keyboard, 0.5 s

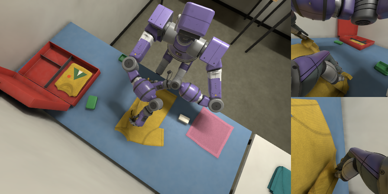R -5 1007 186, -63 75 23, -18 14 -97, 0, tips 16 36 124, 21 50 126, 8 50 125, -12 47 122. L 104 1042 472, -42 73 54, 81 3 58, 0, tips 15 -35 125, 21 -50 126, 2 -50 125, -12 -47 122. Base. Camera 1899, 7 94 32, 100 -8 0

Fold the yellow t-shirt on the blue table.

R> d21 f37 s11 i7 q6 j6 L> d8 f13 s4 i5 e1 j6
